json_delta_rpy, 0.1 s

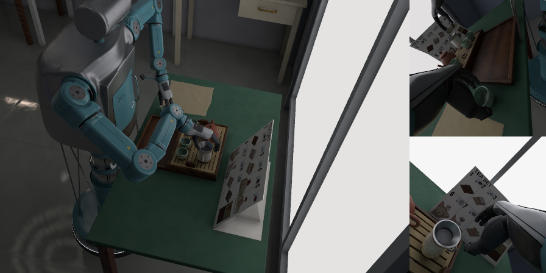R 479 -10 171, 26 1 -97, 97 0 26, 58, tips 15 10 124, 22 83 125, 4 83 125. L 199 323 45, 0 0 -100, -71 70 0, 62, tips 16 -8 124, 21 -85 125, 4 -85 125. Base. Camera 602 -1047 1280, -9 70 -71, 97 21 8

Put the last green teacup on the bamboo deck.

{"right": {"grip": 0.61}, "left": {"position": {"x": 0.2, "y": 0.0, "z": -3.2}}}
